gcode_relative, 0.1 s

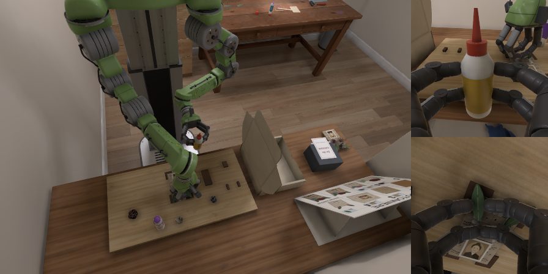R 556 8 32, 0 0 -100, 43 -90 0, 10, tips 18 -14 131, 18 12 131, -18 6 129, -18 -6 129. L 379 109 94, 98 6 -17, 6 -100 0, 31, tips 19 21 131, 18 -26 130, -18 -25 131, -18 23 131. Base. Camera 879 -50 899, -53 20 -82, 28 96 6

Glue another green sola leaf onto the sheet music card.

T1 G91 G1 X-0.1 Y0.1 Z-2.2 A0.0 B0.0 C0.0 S0.0
T2 G91 G1 X0.0 Y0.0 Z0.0 A0.0 B0.0 C0.0 S16.7
